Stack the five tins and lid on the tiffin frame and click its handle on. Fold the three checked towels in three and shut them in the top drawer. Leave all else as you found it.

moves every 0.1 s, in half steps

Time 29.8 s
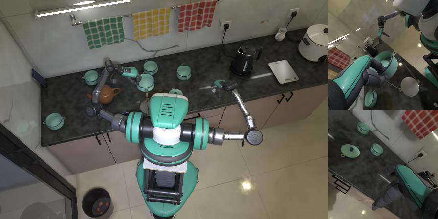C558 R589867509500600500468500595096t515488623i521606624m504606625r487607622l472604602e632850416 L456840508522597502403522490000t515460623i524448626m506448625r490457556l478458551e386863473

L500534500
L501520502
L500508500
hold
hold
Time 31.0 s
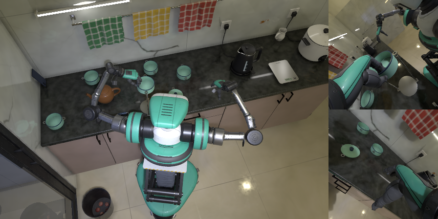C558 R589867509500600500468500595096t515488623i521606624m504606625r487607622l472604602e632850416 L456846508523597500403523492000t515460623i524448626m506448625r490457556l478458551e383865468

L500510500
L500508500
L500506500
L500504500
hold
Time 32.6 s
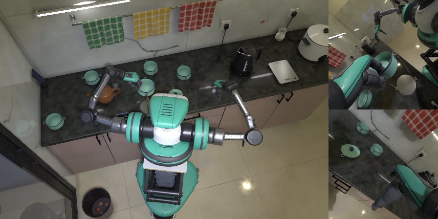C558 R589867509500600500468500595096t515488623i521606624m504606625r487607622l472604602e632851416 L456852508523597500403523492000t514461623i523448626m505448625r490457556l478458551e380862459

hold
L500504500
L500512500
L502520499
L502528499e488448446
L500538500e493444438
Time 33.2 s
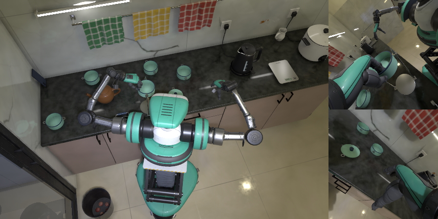C558 R589867509500600500468500595096t515488623i521606624m504606625r487607622l472604602e632851416 L456856508522597499403522492000t514461623i523448626m505448625r490457556l478458551e378856452

L498542501e498448445
L498548501
L500550500
L500552500
L500552500
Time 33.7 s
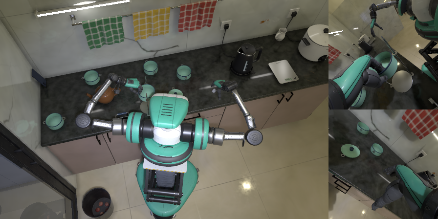C558 R589867509500600500468500595096t515488623i521606624m504606625r487607622l472604602e632851416 L456870508523597500403523492000t514461623i523448626m505448625r490457556l478458551e378846441

L500552500
L500550500
L500550500
L500552500
L499552498
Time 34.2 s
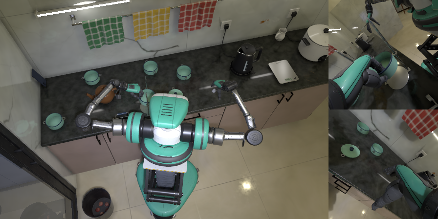C558 R589867509500600500468500595096t515488623i521606624m504606625r487607622l472604602e632851416 L456884508523597500403523492000t514461623i523448626m505448625r490457556l478458551e378845438

L497552499
L500550500
L500550500
L500546500500500500500
L500540500
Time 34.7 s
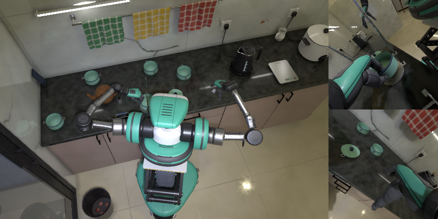C558 R589867509500600500468500595096t515488623i521606624m504606625r487607622l472604602e632851416 L456898508523597499403523492000t514461623i523449626m505448625r490457556l478458551e378845439

L500532500
L500524500
L500516500
L500510500
hold
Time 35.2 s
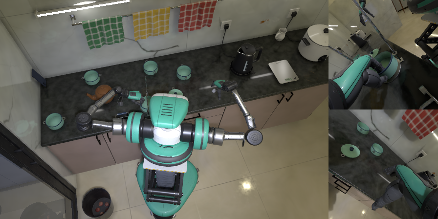C558 R589867509500600500468500595096t515488623i521606624m504606625r487607622l472604602e632851416 L456904508523597499403523492000t514461623i523449626m505448625r490457556l478458551e378846440

hold
hold
L500500500
L500504500
L500506500
L498506501
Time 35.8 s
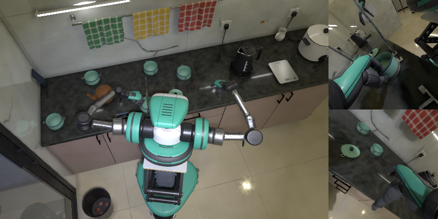C558 R589867509500600500468500595096t515488623i521606624m504606625r487607622l472604602e632851416 L456906508523597499403523492000t514461623i523449626m505448625r490457556l478458551e378847441

L498506501
L500506500
L500506500
L500506500
L500506500
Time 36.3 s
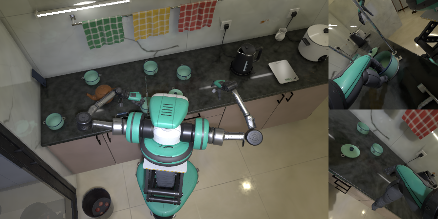C558 R589867509500600500468500595096t515488623i521606624m504606625r487607622l472604602e632851416 L456907508523597499403523492000t514461623i523449626m505448625r490457556l478458551e378847441

L500506500
L500498500
hold
hold
hold
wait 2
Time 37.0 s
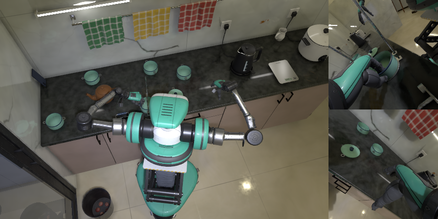C558 R589867509500600500468500595096t515488623i521606624m504606625r487607622l472604602e632851416 L456907508523597499403523492000t514461623i523449626m505448625r490457556l478458551e378847441

L500500500t503479492i497514494m500512493
Lt501494498i499504498m500504498
Lt500501500i500499500m499499500
Lt500501500i500499500m497498500
Lt500501500i500498500m499498500
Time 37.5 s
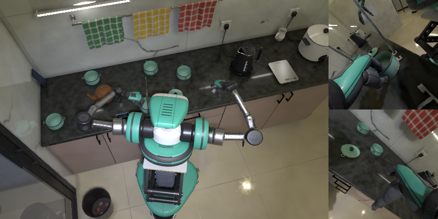C558 R589867509500600500468500595096t515488623i521606624m504606625r487607622l472604602e632851416 L456907508523597500403523492002t514463624i523447626m506446625r490457556l478458551e378847441

Lt500502500i500498500m499498500
Lt500506500i500490500m500493500r500501502l500501501
Lt501512500i500487500m500489500r500501504l500501504
Lt501508500i500490499l501502506
Lm501495500r500501506
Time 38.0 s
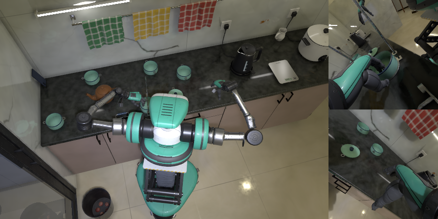C558 R589867509500600500468500595096t515488623i521606624m504606625r487607622l472604602e632851416 L456907508523597499403523492024t515473624i523434625m506435625r490458560l478460555e378847441

Li501499500r500500504l500500502
Lr500499503l500500502
Lr500500502
Ll501501502
Ll501500502
Lr500501501
hold
L500498500t500503501i500496500m500495500r500501501
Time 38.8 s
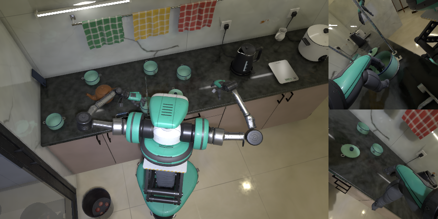C558 R589867509500600500468500595096t515488623i521606624m504606625r487607622l472604602e632851416 L456907508523597499403523492025t515474624i524433625m506434625r490460565l479461560e378847441

L500488500t500507501i500492500m500492500
L499476498t500507500m500493500
L499460498
L497446499
L490432494500496500500
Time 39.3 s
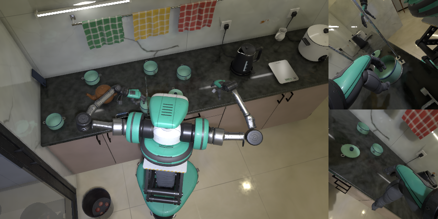C558 R589867509500600500468500595096t515488623i521606624m504606625r487607622l472604602e632851416 L455898508523597500403523491040t515481624i524426625m507426625r490460566l479461560e378846439

L476428488500490500500
L452442478500480500500e516464422
L430462469500472500500e519484398
L418476464500468500500e523508389
L414484461498468501500e526528394
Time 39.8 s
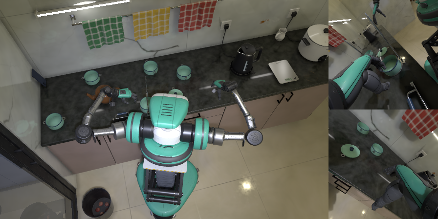C558 R589867509500600500468500595096t515488623i521606624m504606625r487607622l472604602e632851416 L439885501522597506407523470040t515481624i524426625m507426625r490460566l479461560e383841417

L414488461498468501500e529542404
L414486461498466501500e531552412
L413486462498466501500e533560424
L413486462498466501500e531566439
L414488464499466503500e530572453
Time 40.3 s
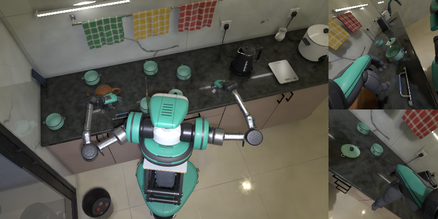C558 R589867509500600500468500595096t515488623i521606624m504606625r487607622l472604602e632851416 L416882491520597512421523443040t515481624i524426625m507426625r490460566l479461560e392855394

L414486464499466503500e527572466
L414488464498466501500e522574482
L413490467498466501500e517572493
L412494469498466501500e513566502
L410496470497466504500e510562506
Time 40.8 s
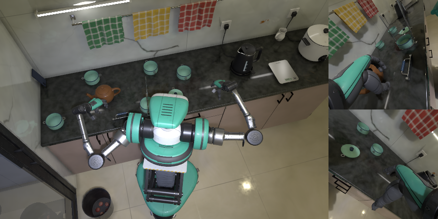C558 R589867509500600500468500595096t515488623i521606624m504606625r487607622l472604602e632850416 L393879482515597518443523421040t515481624i524426625m507426625r490460566l479461560e398875389

L411496472497466504500e503556519
L412498474498464501500e500548522
L411502476498464501500e500536518
L410504479499466503500e499520512
L411506481499466503500e496514513
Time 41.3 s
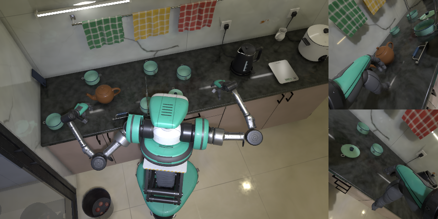C558 R589867509500600500468500595096t515488623i521606624m504606625r487607622l472604602e632851416 L370880476509597521470523407040t515481624i524426625m507426625r490460566l479461560e399887393

L410506484499464503500e496506509
L410508484499464503500e496496502
L409508482499464503500e496492500
L409508482499466503500
L410508484499466503500
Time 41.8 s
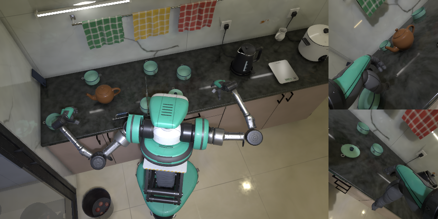C558 R589867509500600500468500595096t515488623i521606624m504606625r487607622l472604602e632851416 L346882471502597523501523403040t515481624i524426625m506426625r490460566l479461560e398887394

L410506484499464503500
L410506484499464503500
L410506484499464503500
L410508484499464503500
L410512484499464503500
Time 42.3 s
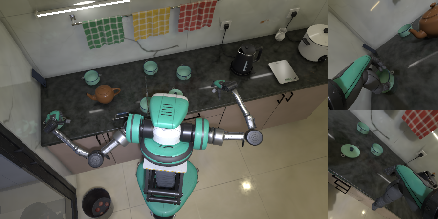C558 R589867509500600500468500595096t515488623i521606624m504606625r487607622l472604602e632851416 L322885466495597522532522408040t515481624i524426625m506426625r490460566l479461560e395882396

L416518485497466504500
L431542489497472504500
L449564493499480503500e504520507
L471572497e511530503
L489568501e513532502
